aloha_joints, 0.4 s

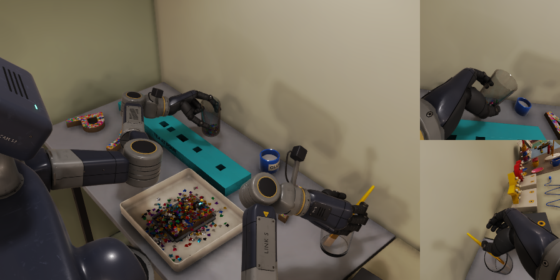R joints 35 56 -61 96 -11 -93 135, 645 -273 183, 88 5 -47, 4 -100 -4, 32, tips 15 23 124, 21 71 125, 4 70 125, -12 71 122, -28 73 109. L joints -15 77 91 70 -1 -80 -42, 701 248 140, 42 -72 -55, -90 -27 -33, 51, tips 15 -12 125, 24 -77 125, 7 -80 125, -10 -43 56, -22 -42 51. Torso joints 461. Base. Camera -89 -632 926, 53 60 -59, 73 -68 -2
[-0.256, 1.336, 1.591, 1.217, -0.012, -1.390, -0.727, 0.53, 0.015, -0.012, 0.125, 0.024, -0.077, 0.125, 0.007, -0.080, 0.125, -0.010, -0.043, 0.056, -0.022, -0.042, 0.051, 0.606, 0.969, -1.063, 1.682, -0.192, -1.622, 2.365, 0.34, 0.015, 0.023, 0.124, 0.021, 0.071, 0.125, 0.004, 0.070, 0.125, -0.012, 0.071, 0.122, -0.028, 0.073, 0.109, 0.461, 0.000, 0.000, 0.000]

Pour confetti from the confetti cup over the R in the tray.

[-0.122, 1.368, 1.625, 0.956, -0.105, -1.190, -0.453, 0.38, 0.016, -0.026, 0.124, 0.023, -0.072, 0.125, 0.006, -0.074, 0.124, -0.011, -0.043, 0.056, -0.021, -0.042, 0.051, 0.606, 0.969, -1.063, 1.682, -0.192, -1.622, 2.365, 0.34, 0.015, 0.023, 0.124, 0.021, 0.071, 0.125, 0.004, 0.070, 0.125, -0.012, 0.071, 0.121, -0.027, 0.072, 0.110, 0.461, 0.000, 0.000, 0.000]
